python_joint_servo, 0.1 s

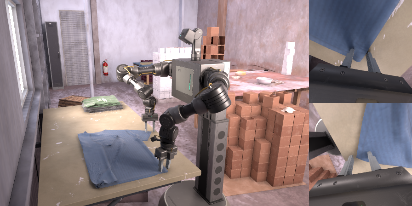R joints 90 14 -126 134 -58 -27 -59, 318 -133 814, 2 9 -100, 99 -15 1, 42. L joints 92 56 -122 112 -53 -8 -112, 441 358 815, 5 -13 -99, -96 -28 -1, 38. Torso joints 734. Base. Camera 915 1344 1467, -38 -88 -27, -92 39 0
right.servo_j([1.571, 0.242, -2.190, 2.344, -1.018, -0.476, -1.031])
right.gripper.move(0.042)
left.servo_j([1.613, 0.974, -2.137, 1.959, -0.926, -0.132, -1.949])
left.gripper.move(0.038)
torso.move(0.734)
base.move(0.000, 0.000, 0.000)

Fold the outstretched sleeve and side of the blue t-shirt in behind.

right.servo_j([1.568, 0.253, -2.187, 2.329, -1.011, -0.460, -1.056])
right.gripper.move(0.036)
left.servo_j([1.611, 0.965, -2.137, 1.940, -0.929, -0.114, -1.955])
left.gripper.move(0.032)
base.move(0.000, 0.000, -0.001)
